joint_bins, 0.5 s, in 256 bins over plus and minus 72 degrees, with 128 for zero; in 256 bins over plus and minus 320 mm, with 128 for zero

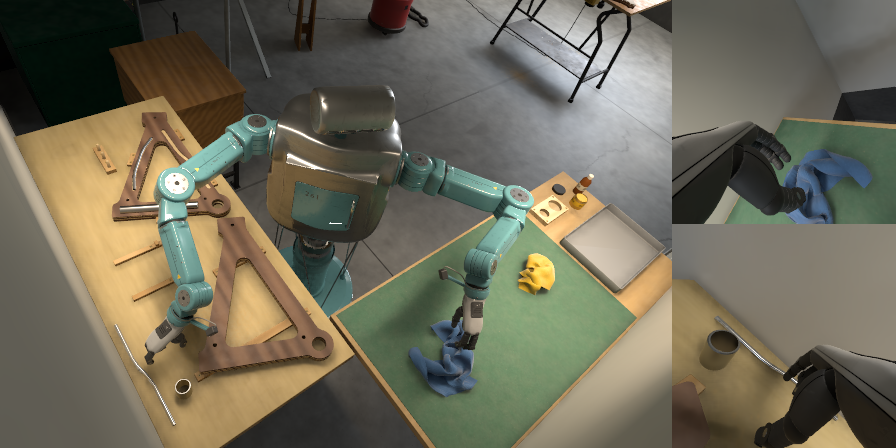R joints 100 34 -115 71 60 -66 96, 651 -323 41, 0 1 -100, 71 -70 0, 48, tips 15 3 125, 15 90 125, 7 43 74. L joints 101 86 -88 117 65 -69 50, 477 434 170, 0 0 -100, -96 -27 0, 38, tips 16 -20 124, 21 -73 125, 4 -73 125. Torso joints 289. Base. Camera 1055 -3 1275, -61 4 -79, -15 97 16

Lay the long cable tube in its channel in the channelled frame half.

118 119 132 97 133 140 110 129 128 128 128 128 128 128 128 128 128 128 128 128 128 128 128 128 102 128 128 128 128 128 128 128 128 128 128 128 128 128
